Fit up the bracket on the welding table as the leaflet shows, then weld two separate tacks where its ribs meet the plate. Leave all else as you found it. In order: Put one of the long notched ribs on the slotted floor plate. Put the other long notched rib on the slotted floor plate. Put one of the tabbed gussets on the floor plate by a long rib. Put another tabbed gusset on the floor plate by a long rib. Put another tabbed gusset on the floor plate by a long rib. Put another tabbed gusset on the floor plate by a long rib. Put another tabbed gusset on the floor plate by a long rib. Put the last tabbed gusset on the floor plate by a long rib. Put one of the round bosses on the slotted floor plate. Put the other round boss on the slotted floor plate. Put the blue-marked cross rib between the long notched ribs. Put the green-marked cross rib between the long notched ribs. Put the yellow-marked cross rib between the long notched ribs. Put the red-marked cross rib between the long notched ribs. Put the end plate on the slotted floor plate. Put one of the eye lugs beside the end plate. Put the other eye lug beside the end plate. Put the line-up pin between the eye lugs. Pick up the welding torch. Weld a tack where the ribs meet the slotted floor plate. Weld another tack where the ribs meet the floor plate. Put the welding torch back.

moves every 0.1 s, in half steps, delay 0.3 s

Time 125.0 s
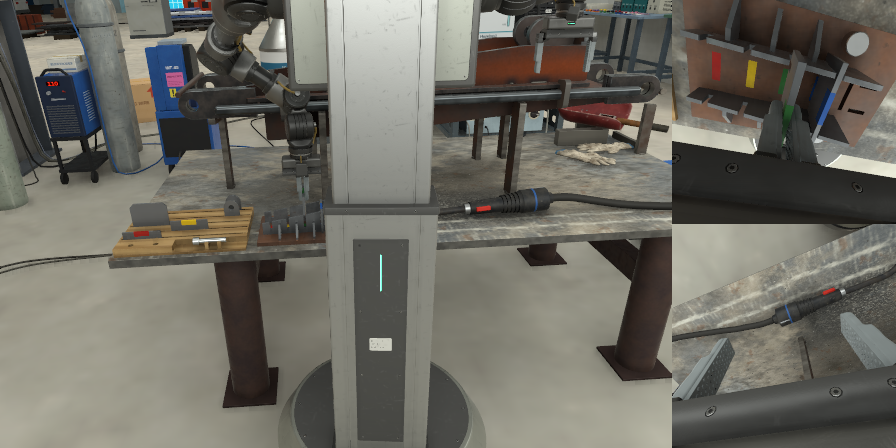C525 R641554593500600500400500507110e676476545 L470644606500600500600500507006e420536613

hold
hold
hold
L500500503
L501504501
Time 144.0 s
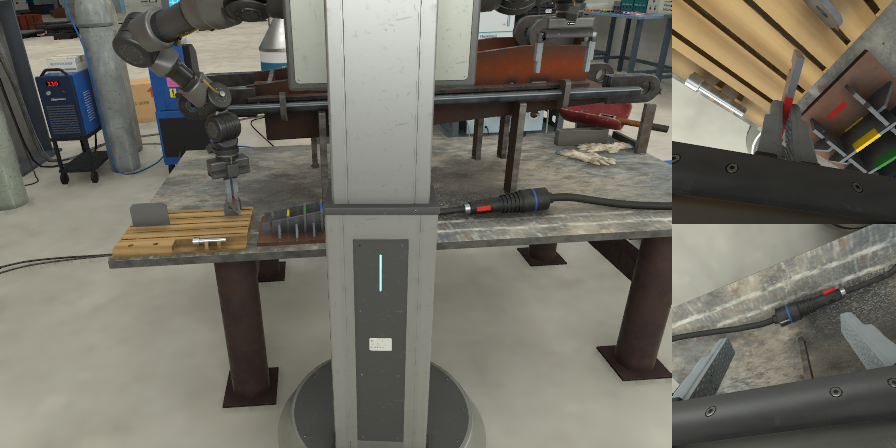C525 R641554593500600500400500507110e676476545 L418639599500600500587500549006e378525581

L561510513501530499500
L537522506500518500500
L516542501500508500500
L504554501
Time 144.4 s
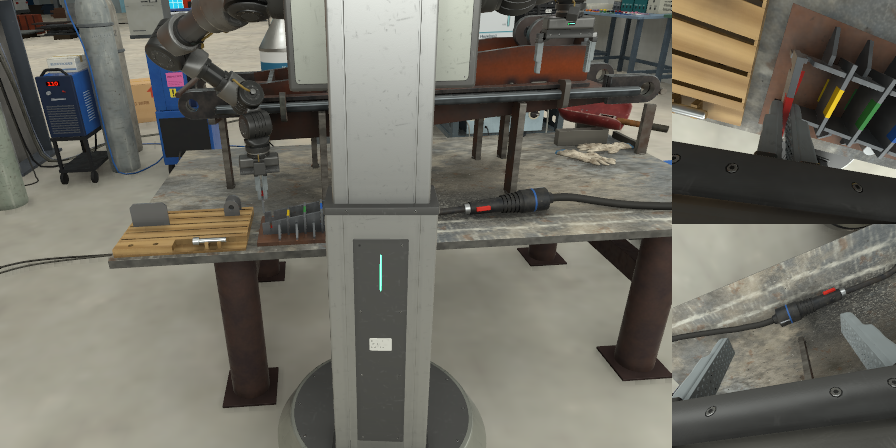C525 R641555593500600500400500507110e676476545 L442640603500600501599500512006e392530596

L500548500
L500530500
L500512500
L500502500
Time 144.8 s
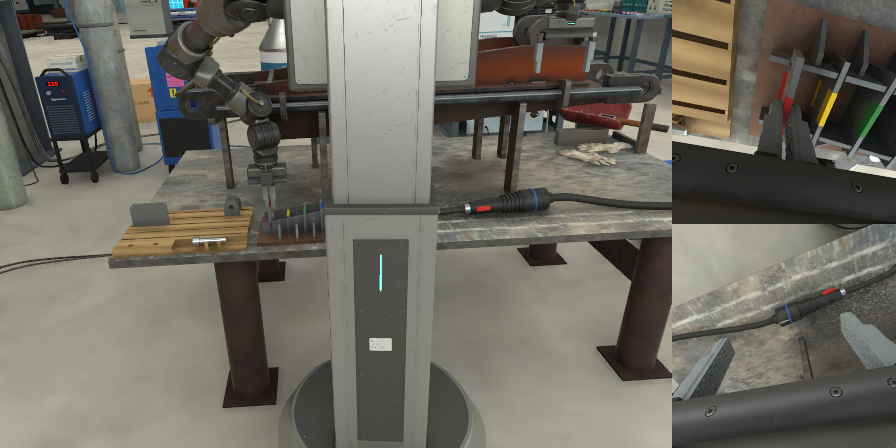C525 R641554593500600500400500507110e676476545 L444649604500600500600500507006e398536599

hold
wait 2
L500502500
L500504500497500500500
L500506500
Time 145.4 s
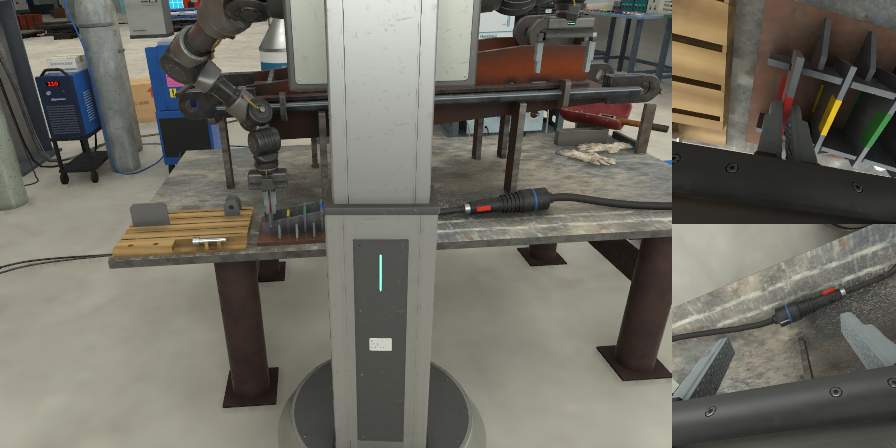C525 R641555593500600500400500507110e676476545 L445652604500600501600500507006e399539598

L500506500
L500508500
L500510500
L500510500
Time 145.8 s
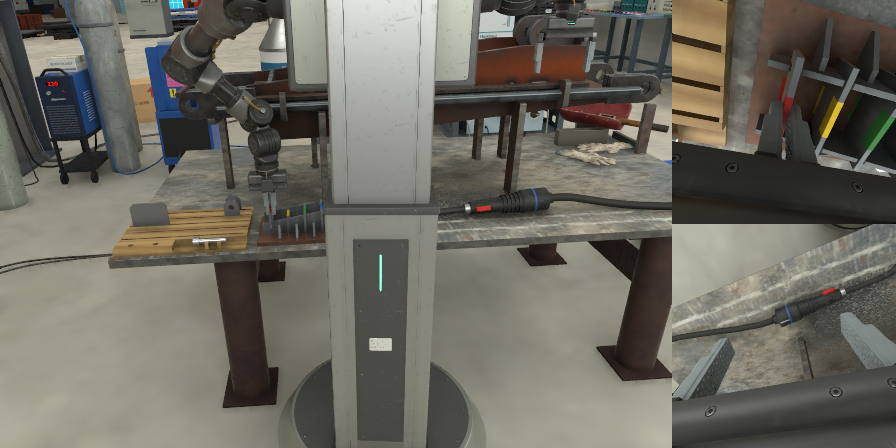C525 R641555593500600500400500507110e676476545 L445653604500600499600500507006e400539598

L500508500
L500508500
L500508500
L500508500
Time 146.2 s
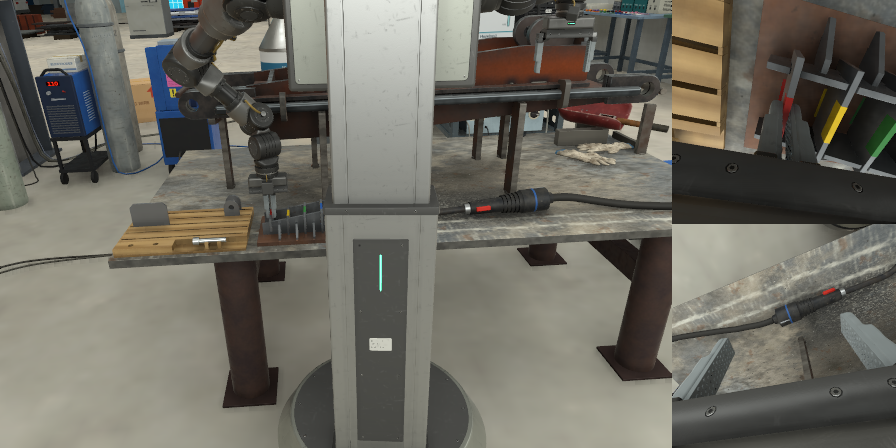C525 R641554593500600500400500507110e676476545 L445655604500600499600500507006e401541598

L500508500
L499508499
L499508499
hold
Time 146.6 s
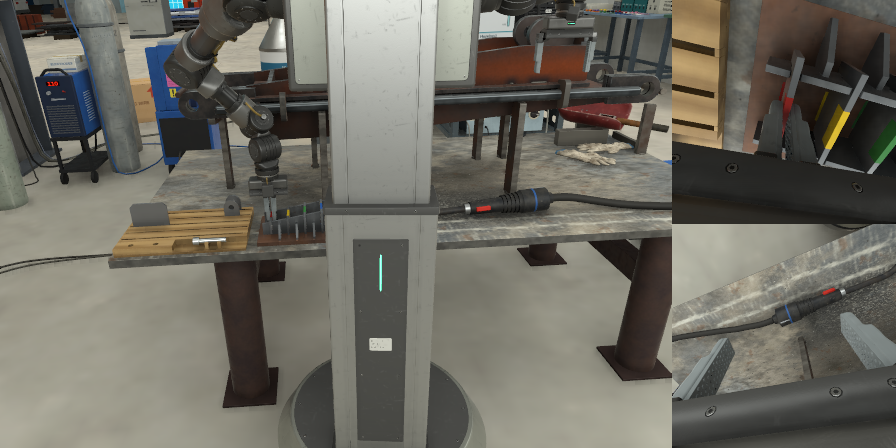C525 R641554593500600500400500507110e676476545 L445657604500600499600500507006e401542598

L500502500
L500502500500500500500
hold
hold
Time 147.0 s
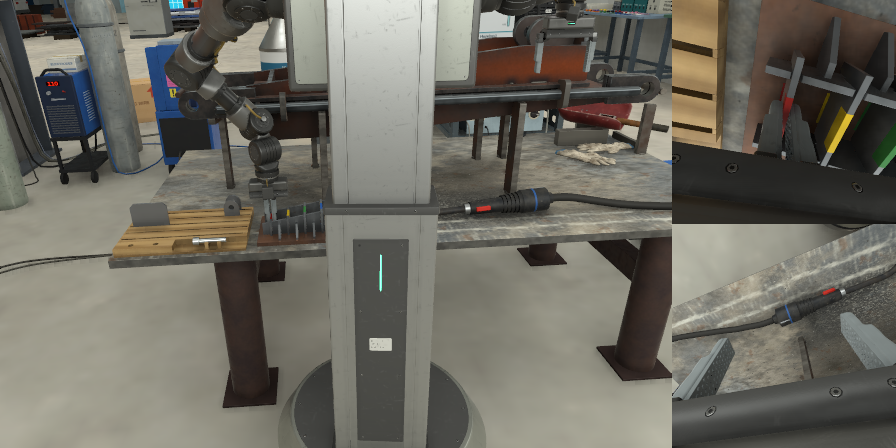C525 R641554593500600500400500507110e676476545 L445658604500600500600500507006e402543598

L500498500
hold
hold
hold
L500500500500500500516
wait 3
L500494500
L500482500
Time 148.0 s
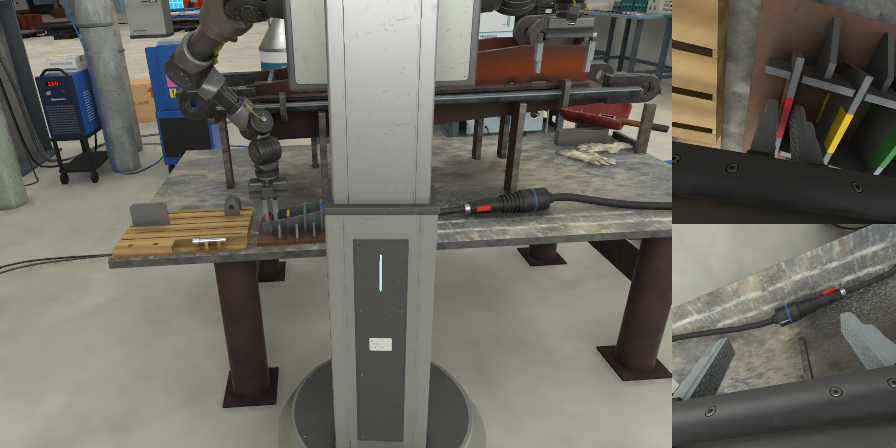C525 R641554593500600500400500507110e676476545 L445658604500600500600500507021e402543598

L499460501
L494430500500498500500
L483414500500492500500
L460420500500480500500
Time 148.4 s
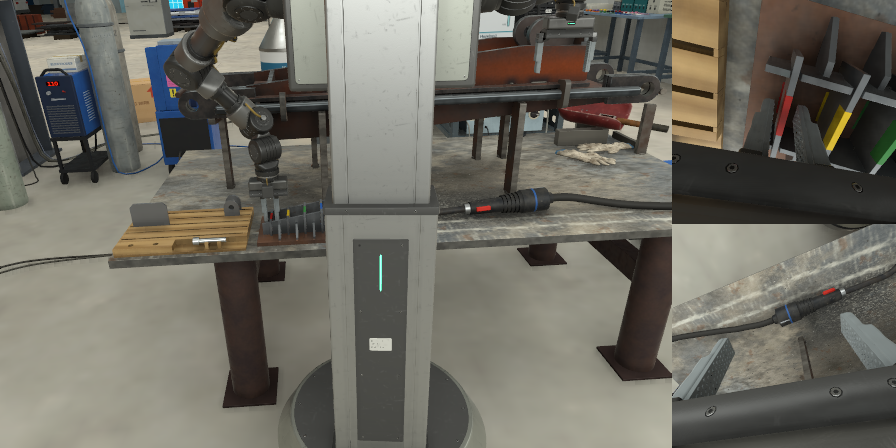C525 R641555593500600500400500507110e676476545 L445657604500600500600500507022e401542598

L432442500500468500500
L405468502499454501500
L388490502497448500500e439464442
L381498503500442500500e443466438
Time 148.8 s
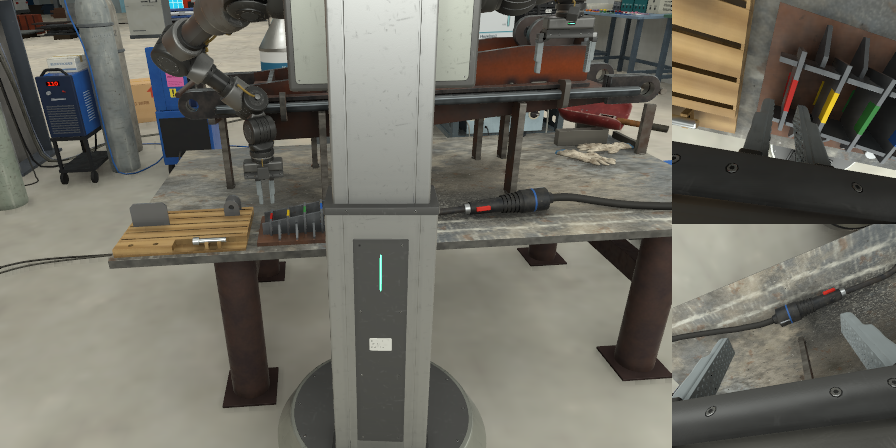C525 R641555593500600500400500507110e676476545 L442643604500600500599500510022e393532596

L381500503500442500500
L381500503500442500500
L380500504500442500500
L383500502500444500500
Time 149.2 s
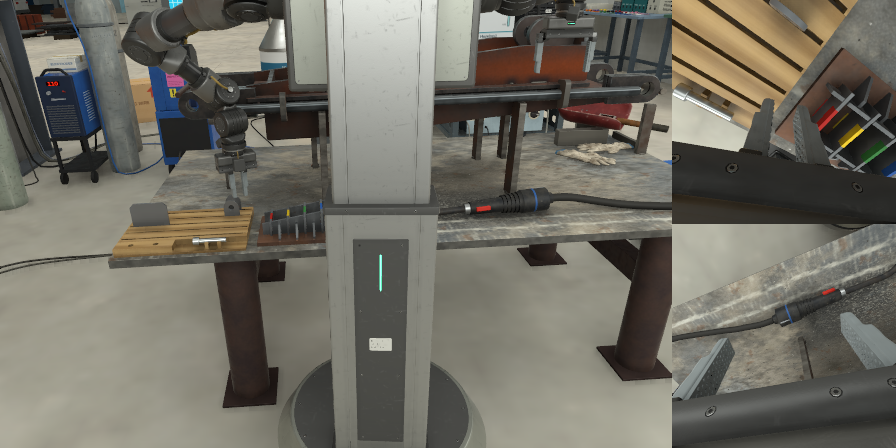C525 R641554593500600500400500507110e676476545 L420638605500600500588500547022e380524585

L383500502501444501500
L383498504501444501500
L381498503500442500500
L383500504500442500500
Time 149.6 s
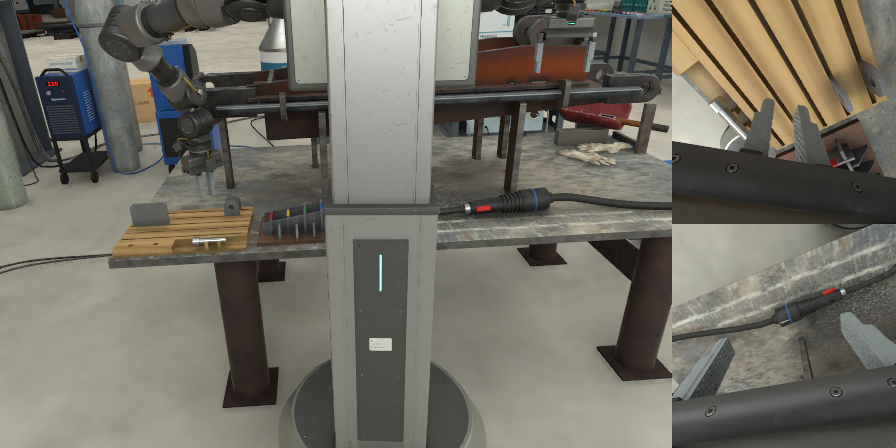C525 R641555593500600500400500507110e676476545 L395638606500600500562500578022e373520573

L387500503500446500500e500500500
L398500503501452501500
L418502503500460503500
L445510501499472501500
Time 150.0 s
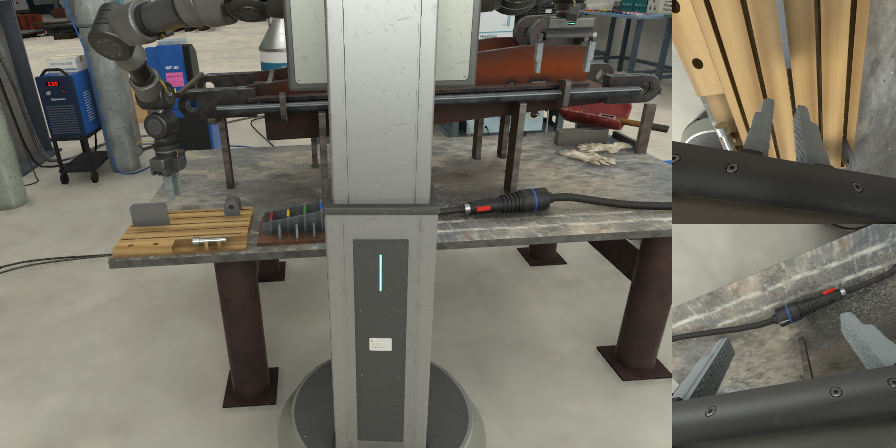C525 R641554593500600500400500507110e676476545 L371638607501600500525500597022e370519568

L467512501500484500500
L486510500
L497502500501498501500
hold
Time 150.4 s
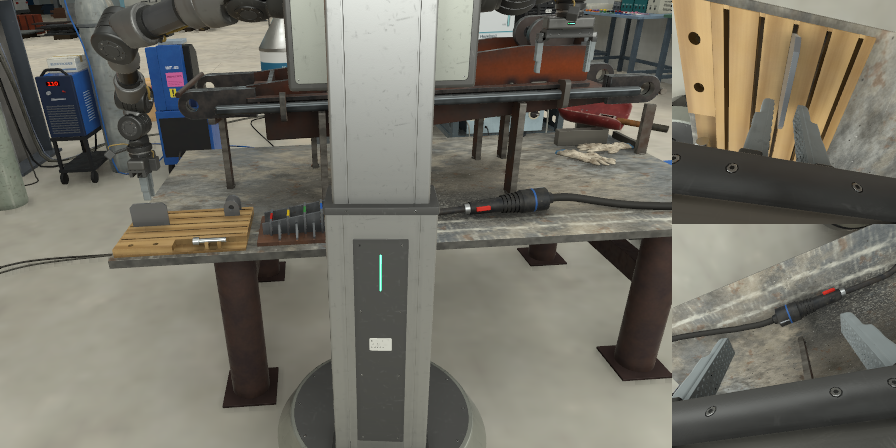C525 R641554593500600500400500507110e676476545 L355638607500600500498500600022e372522570

hold
L500514500
L500530500
L501542501
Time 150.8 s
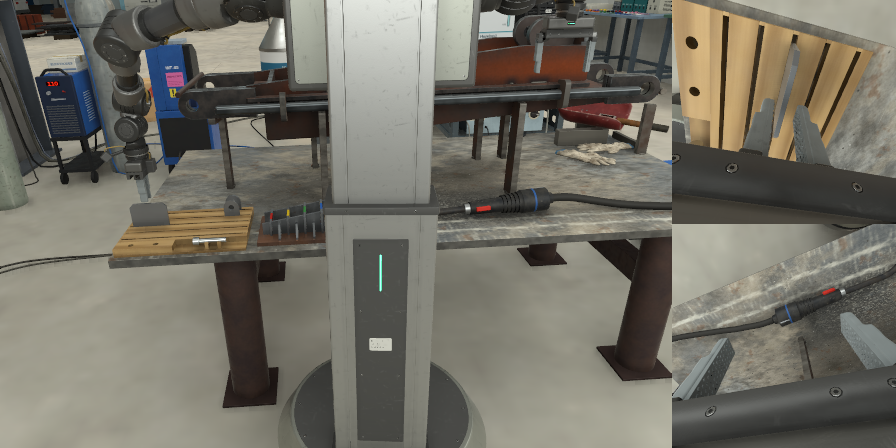C525 R641554593500600500400500507110e676476545 L352639607500600500493500600022e372523570

L500546500
L500540500
L500528500499500501478
L500516500
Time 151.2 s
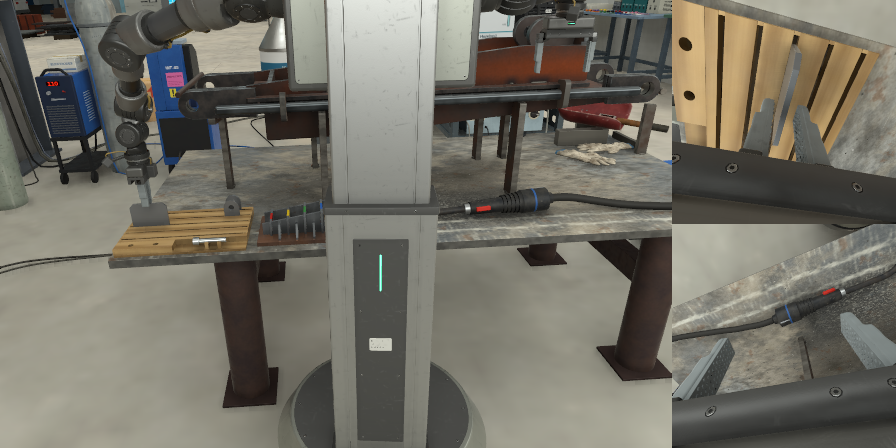C525 R641554593500600500400500507110e676476545 L352644607500600500493500600022e374527572

L500508500
L500504500
hold
hold
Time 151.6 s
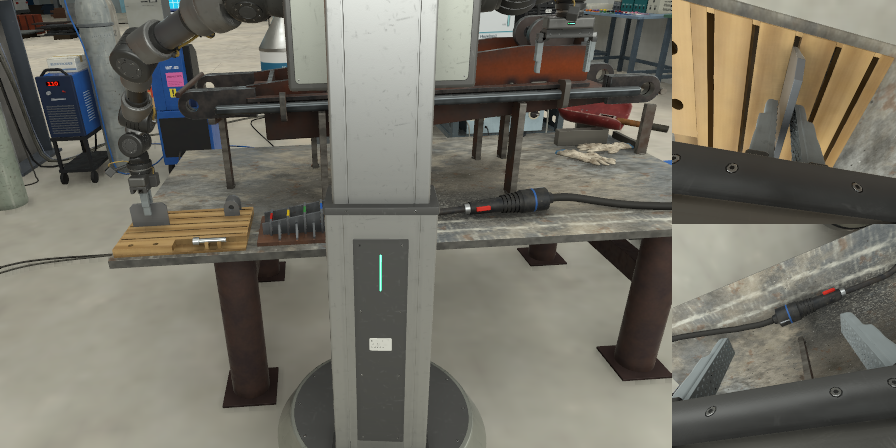C525 R641554593500600500400500507110e676476545 L352651607500600500493500600008e378533575

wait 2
L500486500
L501464499
L503426500500502500500
L514400500501506499500
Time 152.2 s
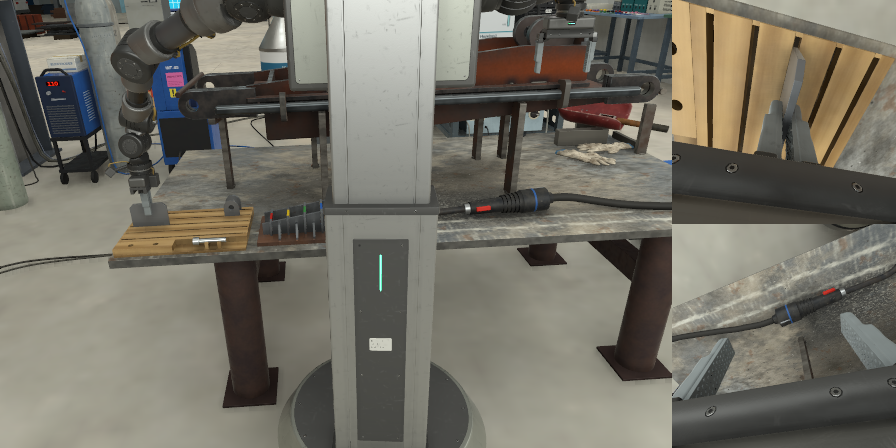C525 R641555593500600500400500507110e676476545 L352651607500600500493500600006e378533575

L540394500501512499500
L569414498500520500500
L598448501499530499500
L616476503499538499500
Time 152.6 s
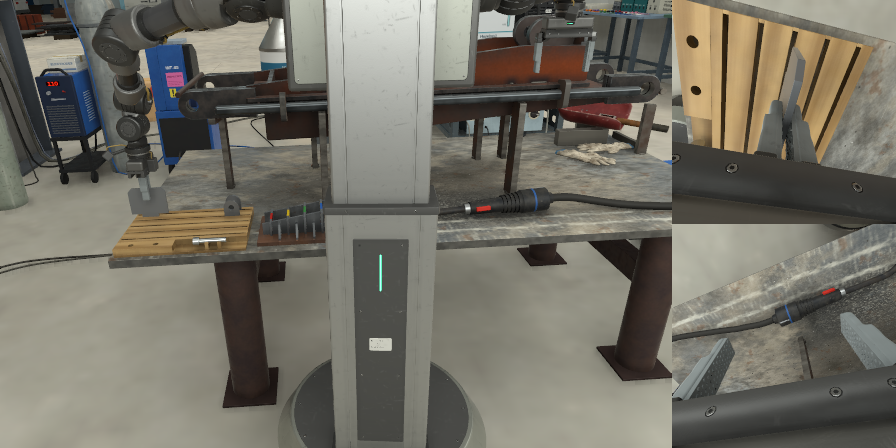C525 R641554593500600500400500507110e676476545 L354636607499600500496500600006e372522570

L627490503499540499500e504496516
L632496501501540499500e510502527
L633496500501540499500
L630496500499540499500
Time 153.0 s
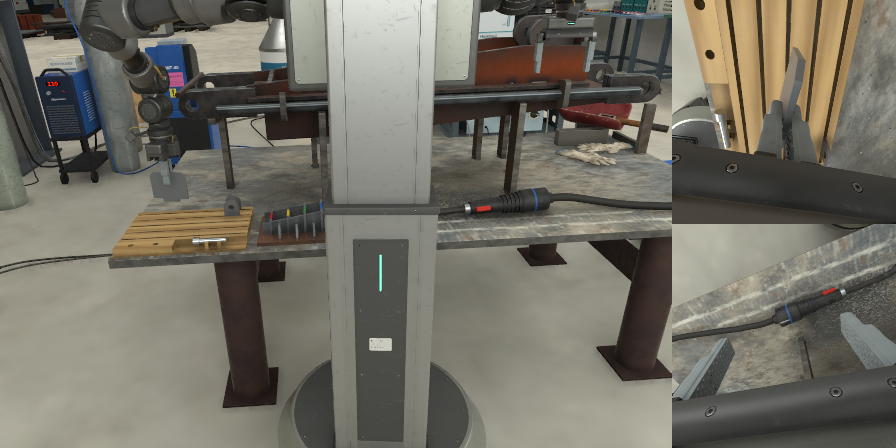C525 R641554593500600500400500507110e676476545 L374627607499600499518501598006e368513564

L627498500499540499500
L629498501499540499500
L630498500500540500500e544522572
L630498500501540499500
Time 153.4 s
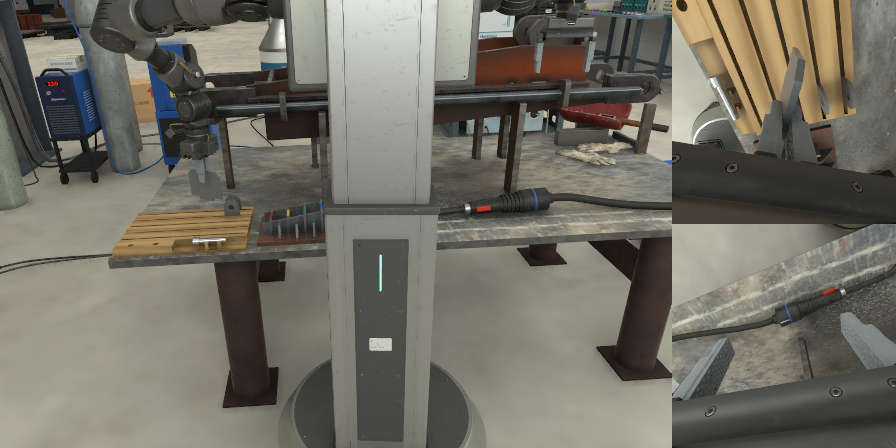C525 R641554593500600500400500507110e676476545 L401626607499600500545501589006e371515571

L630498500501542499500
L629496501499540499500
L629496501499540499500
L627496500500540500500e601526586
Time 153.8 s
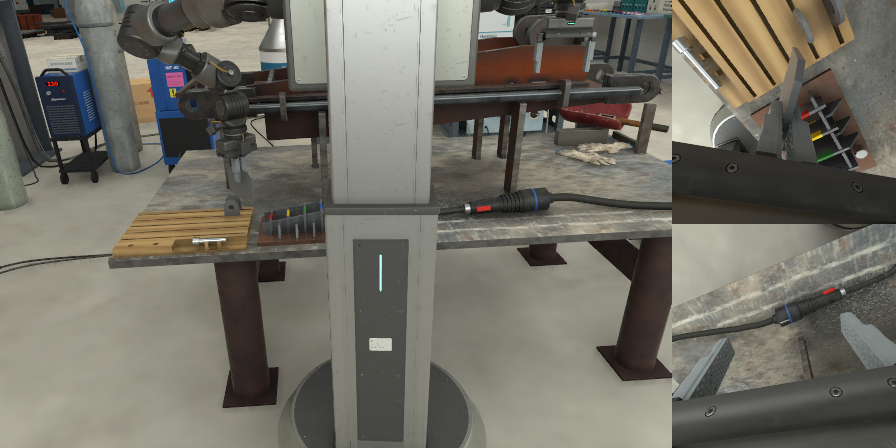C525 R641554593500600500400500507110e676476545 L427627607500600501569500573006e380521585

L630498500500540500500e612524583
L629496501500540500500e617522575
L630496500500540500500e623522563
L627498500500540500500e626518555
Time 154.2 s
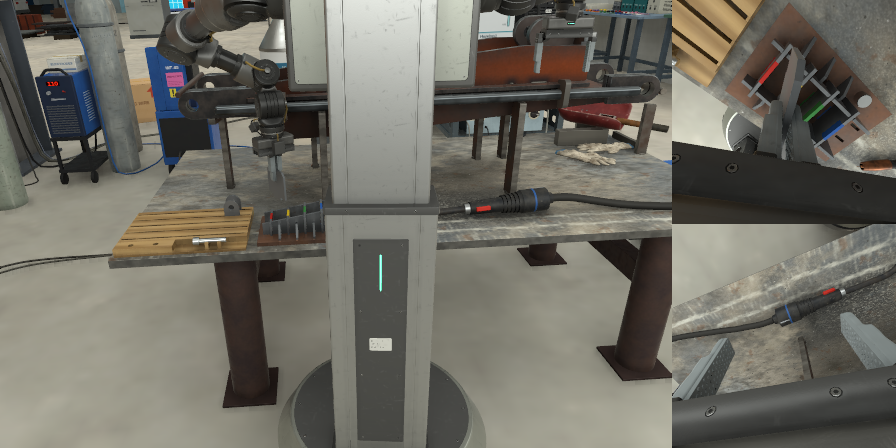C525 R641554593500600500400500507110e676476545 L454627607500600500587500550006e397527602

L622498500501538499500e622512545
L605498500501532499500e609506532
L582504500501524499500
L552518501500516500500
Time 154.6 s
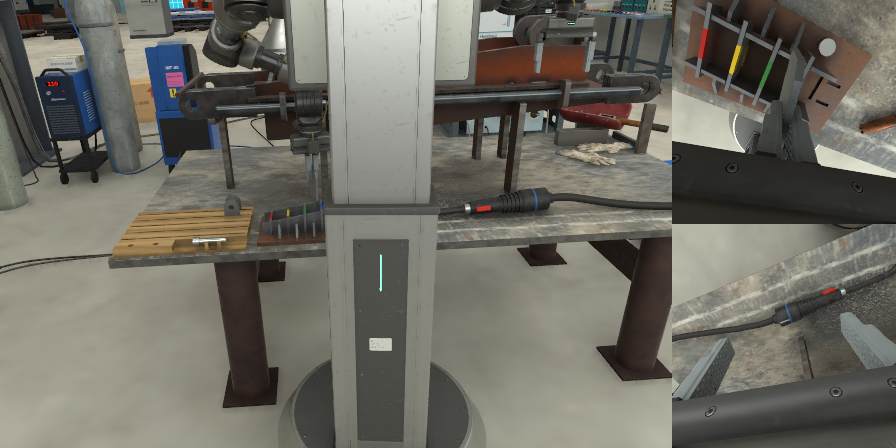C525 R641555593500600500400500507110e676476545 L480627607500600500597500523006e423532616

L524546499500508500500
L507570499500504500500
L497580497
L493574499
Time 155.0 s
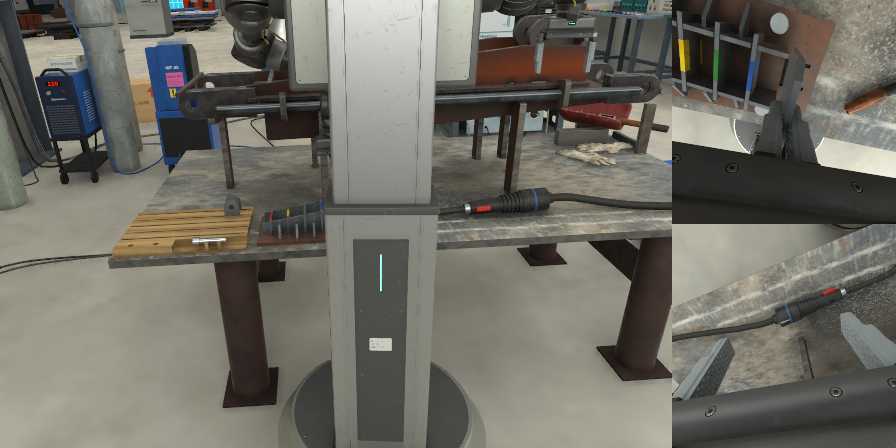C525 R641555593500600500400500507110e676476545 L494629607500600501600500508006e441534620

L493554499
L493534499
hold
L497502500
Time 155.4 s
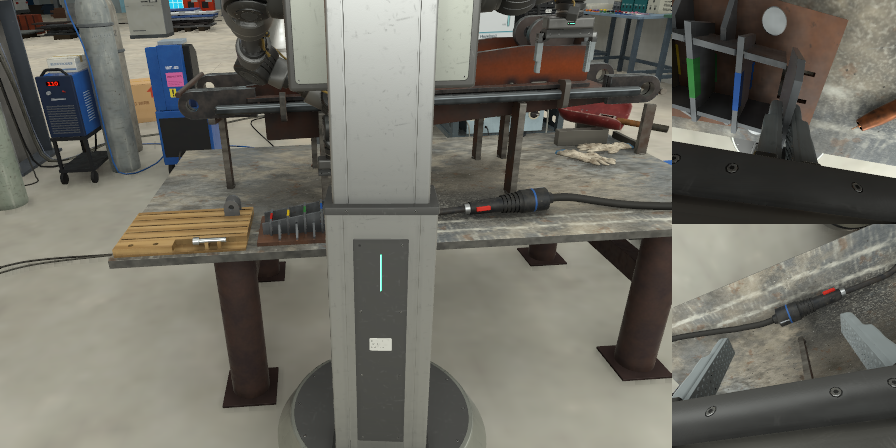C525 R641554593500600500400500507110e676476545 L495644607500600500600500506006e443544616

hold
hold
hold
L500498500
L500500500
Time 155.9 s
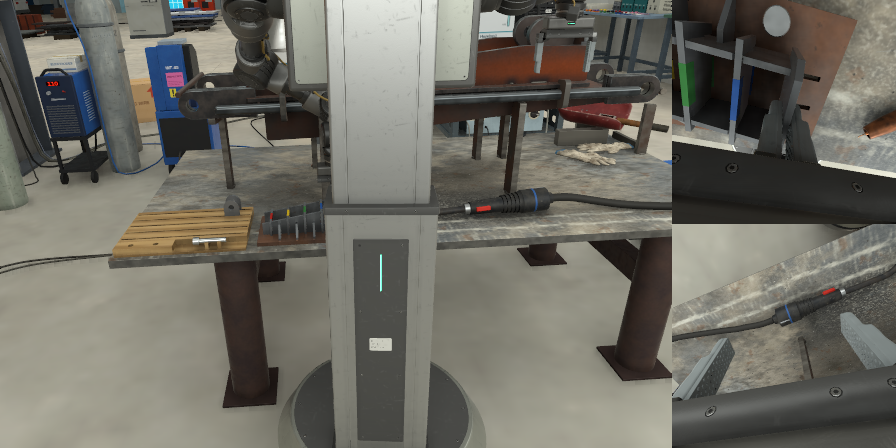C525 R641555593500600500400500507110e676476545 L494649607500600501600500506006e442547614

L500504500
L500506500
L500508500
L500508500
L500508500
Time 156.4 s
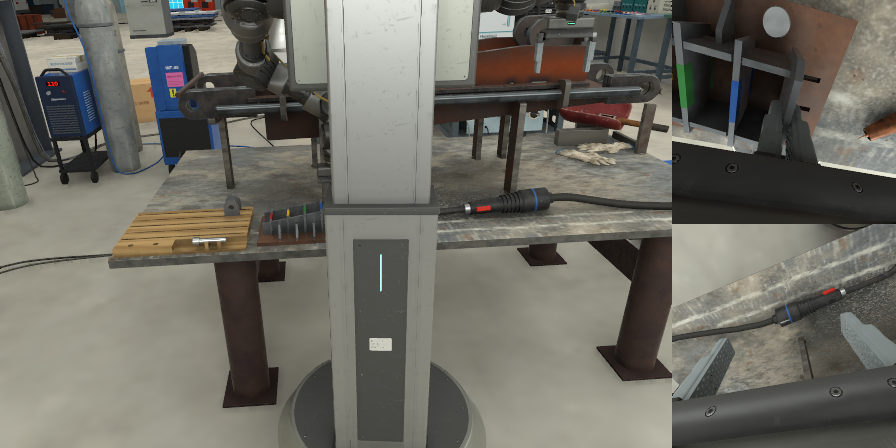C525 R641555593500600500400500507110e676476545 L494650607500600501600500506006e442547614

L500508500
L500506500
hold
hold
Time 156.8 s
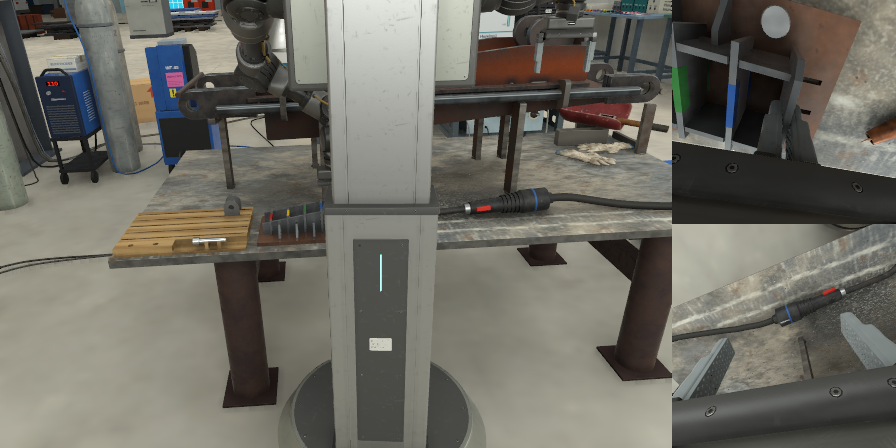C525 R641555593500600500400500507110e676476545 L494652607500600500600500506006e443548613

L500498500
hold
hold
hold
L500500500500500500516
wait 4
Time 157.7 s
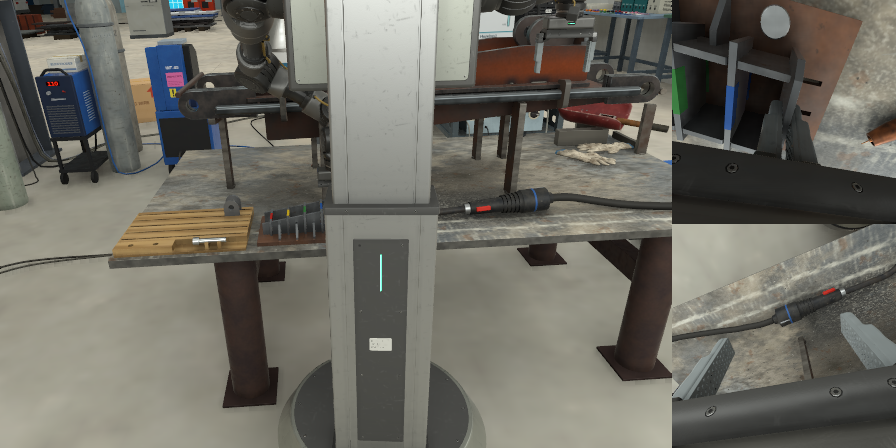C525 R641555593500600500400500507110e676476545 L494652607500600501600500506006e443549613

hold
L499494499
L499480499
L500458500
L500430500
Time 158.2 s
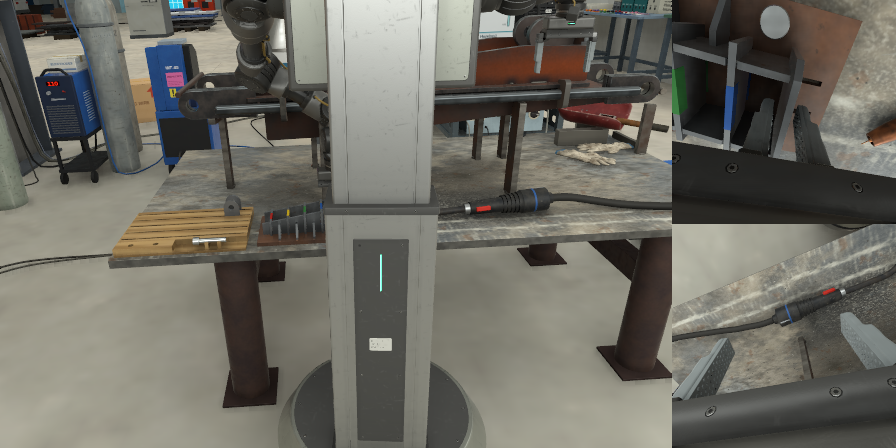C525 R641555593500600500400500507110e676476545 L494652608500600501600500506022e443549613

L493418501500496500500
L477430503500486500500
L453456507500474500500
L425480513499460499500
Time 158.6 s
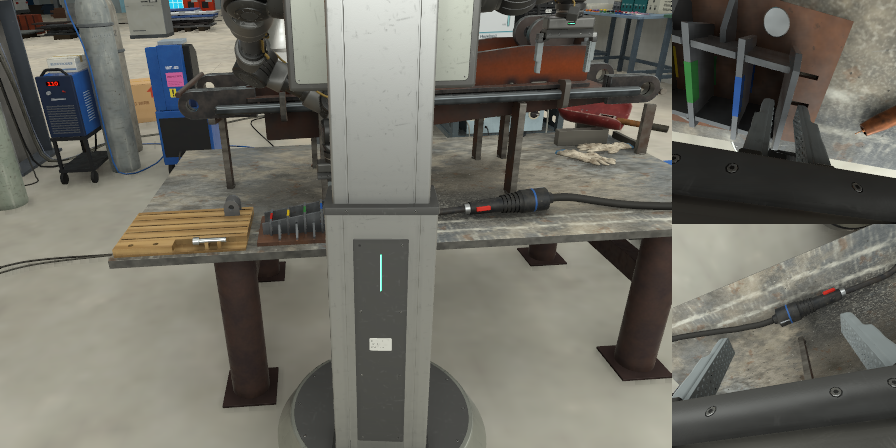C525 R641555593500600500400500507110e676476545 L494644607500600501600500506022e441545615

L402496516497450500500
L393502517497444500500e400482468
L390500517500440500500e400478462
L388500519500440500500
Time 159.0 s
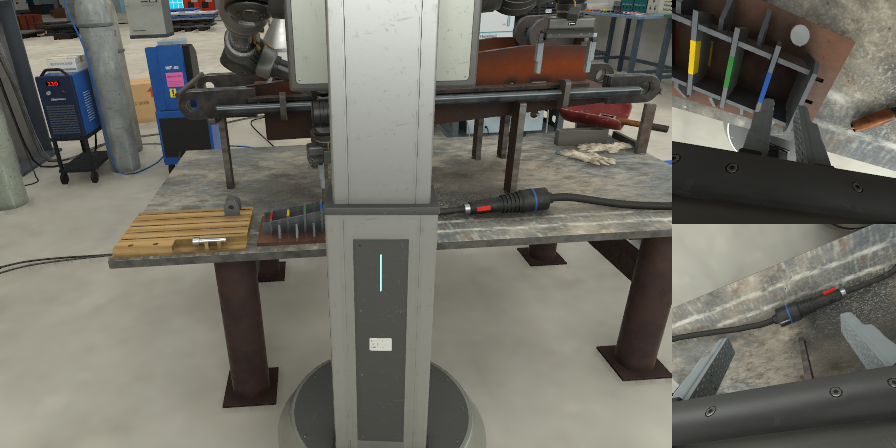C525 R641555593500600500400500507110e676476545 L486634609500600501597500523022e431538616

L388502519500440500500
L388506519500440500500
L388510519500440500500
L390516520500442500500
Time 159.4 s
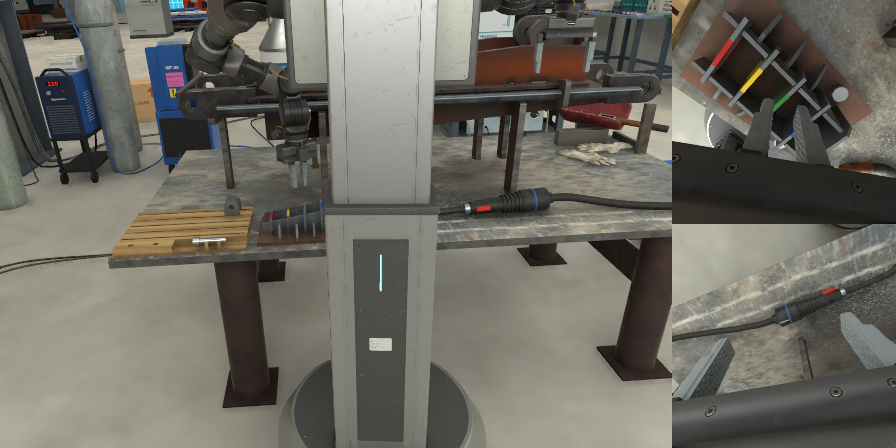C525 R641555593500600500400500507110e676476545 L463634613500600500580500561022e410534608

L391522519500442500500
L390526517500440500500e455488458
L393526517500442500500e463490463
L402524519501448501500
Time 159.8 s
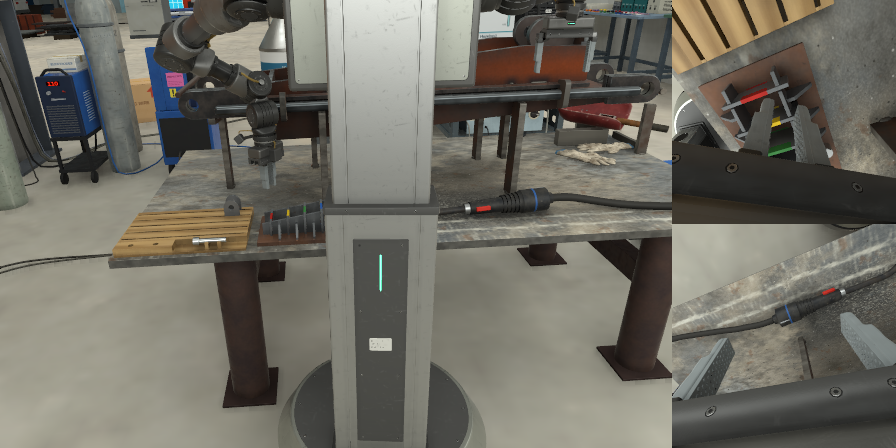C525 R641554593500600500400500507110e676476545 L441636617500600500547500588022e394532597

L419524513501458501500
L443522509500470500500
L469518506500484500500
L486510503500492500500
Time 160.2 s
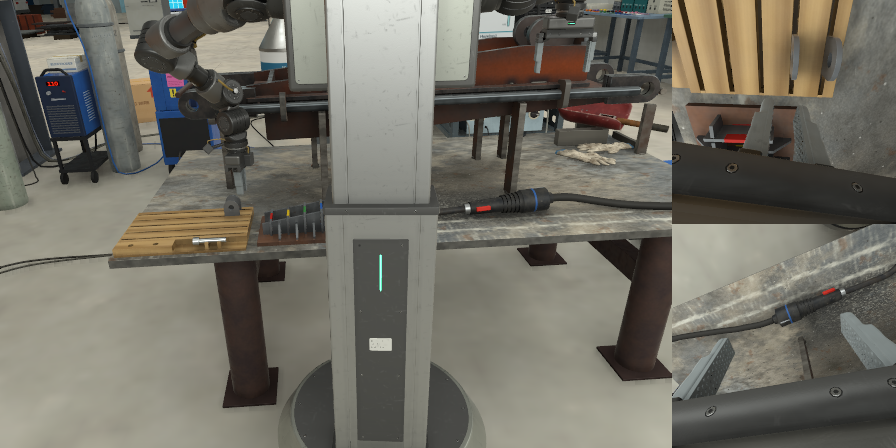C525 R641554593500600500400500507110e676476545 L419641621500600500508500600022e386530589

hold
hold
L501512501
L501528501501500501500
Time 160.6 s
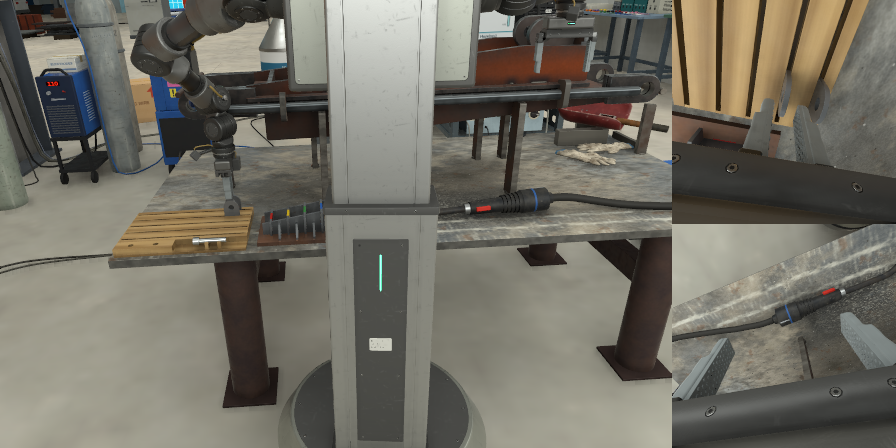C525 R641554593500600500400500507110e676476545 L411645622500600500493500600022e385532587

L503542500
L501548499
L501542499
L500530500500502500478
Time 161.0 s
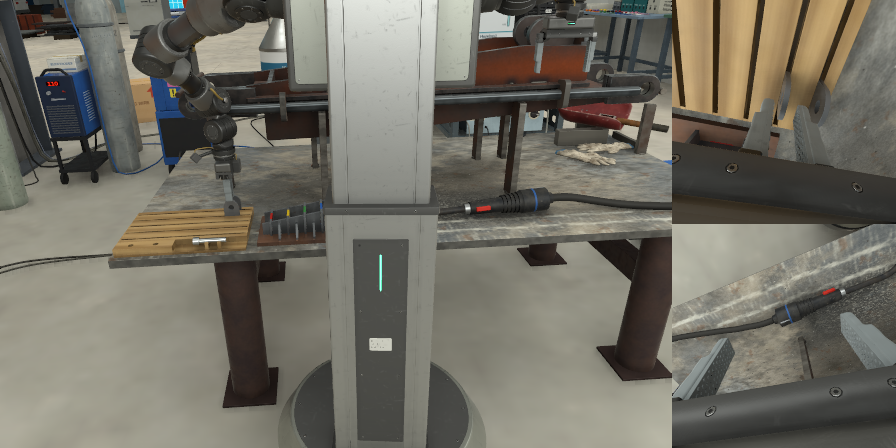C525 R641554593500600500400500507110e676476545 L411647622500600500493500600022e386534587

L500516500
L500508500
hold
hold
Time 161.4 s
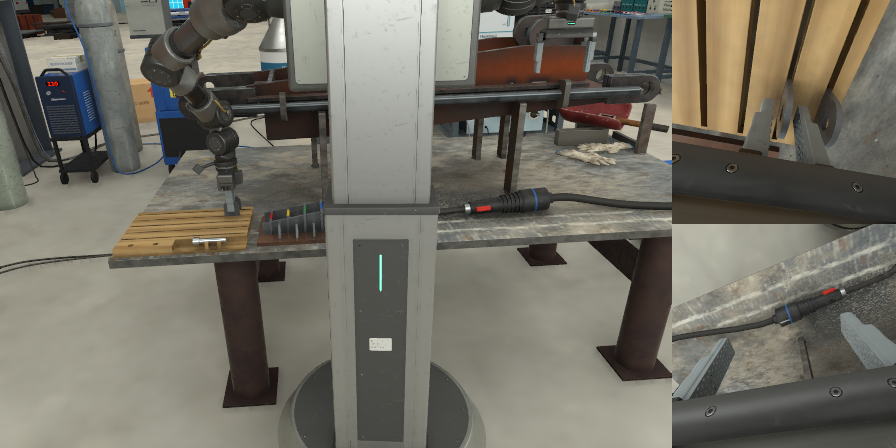C525 R641554593500600500400500507110e676476545 L411656622500600500493500600022e390539588

hold
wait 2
L500484500
L500462500
L506424500
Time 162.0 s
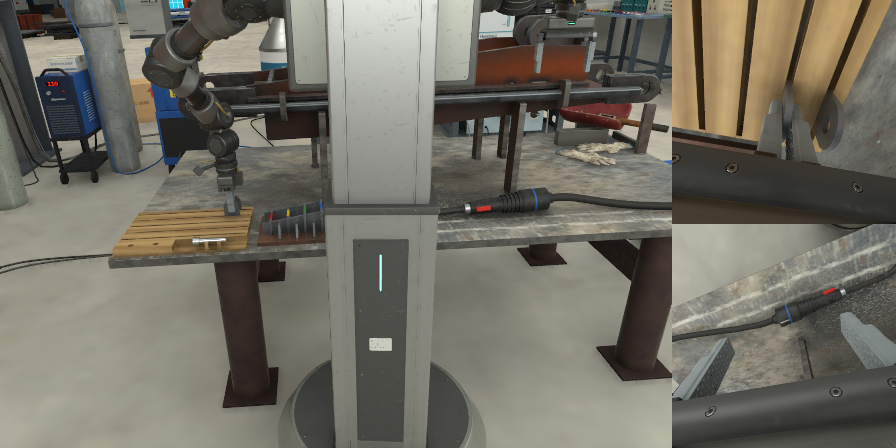C525 R641555593500600500400500507110e676476545 L411657622500600500494500600006e390540588

L516396496
L540386491e472436500
L565394486
L595422481
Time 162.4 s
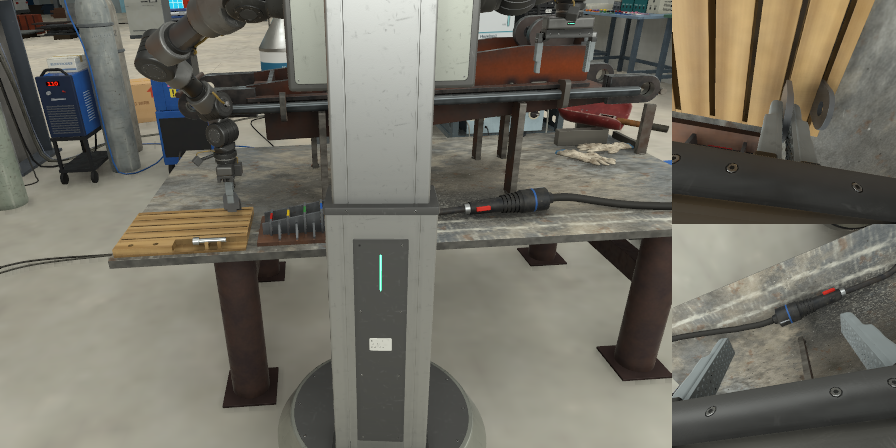C525 R641554593500600500400500507110e676476545 L412646622500600501494499600006e387535587

L613450477
L627476474
L629492473
L630498472e584532566
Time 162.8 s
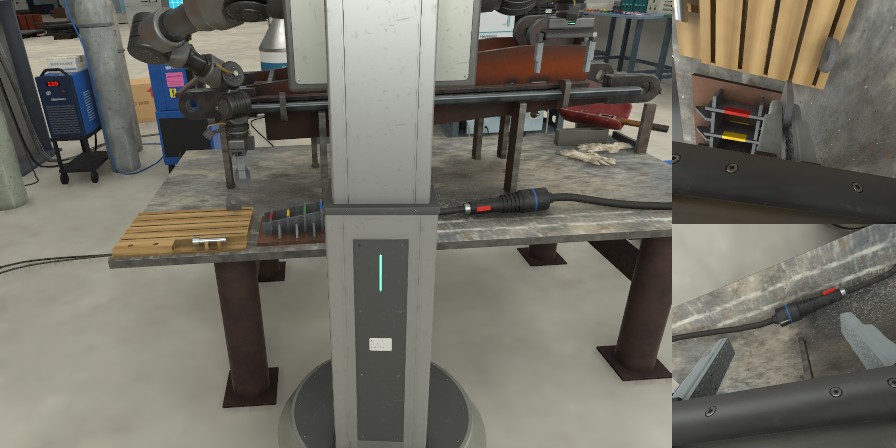C525 R641554593500600500400500507110e676476545 L423629620500600501494499600006e383525588

L630500472e595528569
L630498474e610518573
L629500473e620510572
L629498473e632500569
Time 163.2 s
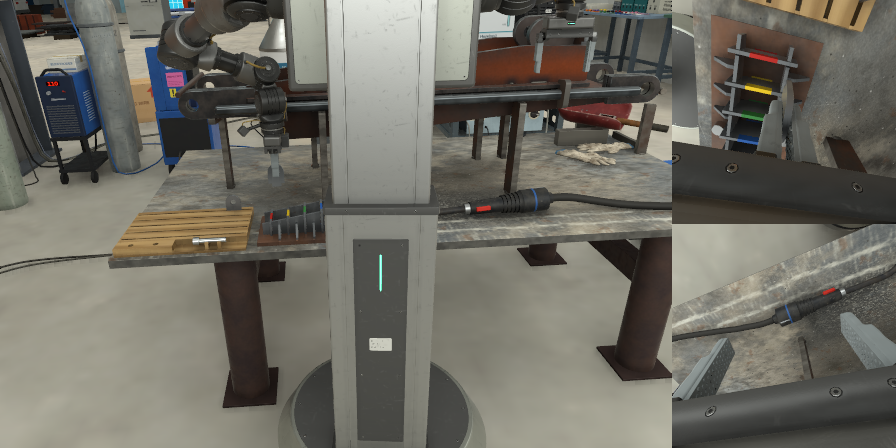C525 R641554593500600500400500507110e676476545 L453626613500600500494500600006e397531600

L630498472e642494562
L622498474e639490548
L612504476e626502530
L588520480
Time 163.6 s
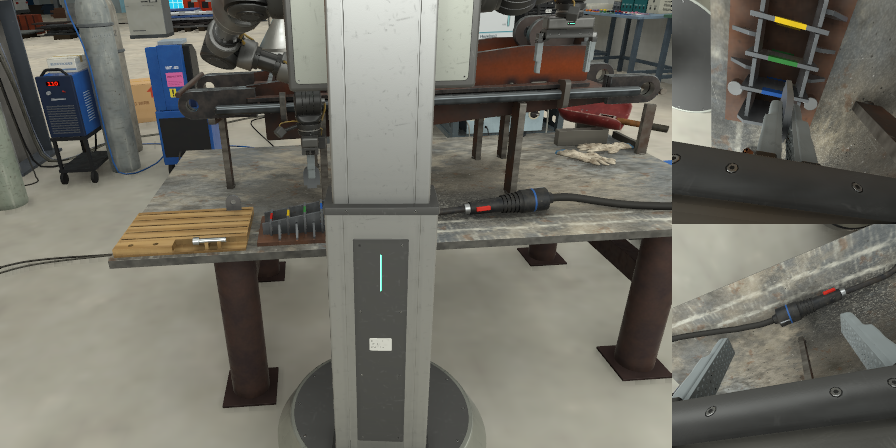C525 R641555593500600500400500507110e676476545 L476626608500600500494500600006e421533615

L561544484
L530574493
L510598496
L497600500
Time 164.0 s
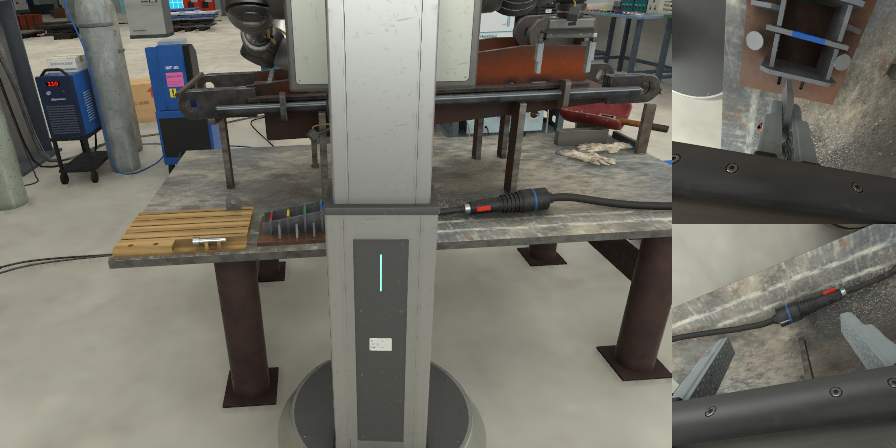C525 R641555593500600500400500507110e676476545 L499627603499600500494500600006e447534621

L494586500
L493560501
L492538500
L494518500
